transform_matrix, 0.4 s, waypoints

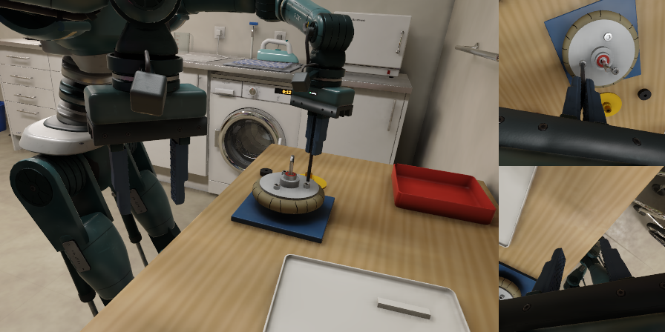R 307 -410 182, 0 0 -100, -77 -64 0, 49. L 490 -80 151, 0 -1 -100, -75 66 0, 5. Base. Camera 463 -737 371, -14 91 -38, 98 17 6
right matrix: 0.636 -0.772 -0.004 0.307 -0.772 -0.636 -0.003 -0.410 -0.001 0.005 -1.000 0.182; gripper: 0.049
left matrix: -0.657 -0.754 -0.003 0.490 -0.754 0.657 -0.007 -0.080 0.007 -0.002 -1.000 0.151; gripper: 0.005
base: 0.000 0.000 0.000

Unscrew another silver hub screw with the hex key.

left matrix: -0.997 0.083 -0.003 0.491 0.083 0.997 -0.010 -0.083 0.002 -0.011 -1.000 0.151; gripper: 0.000
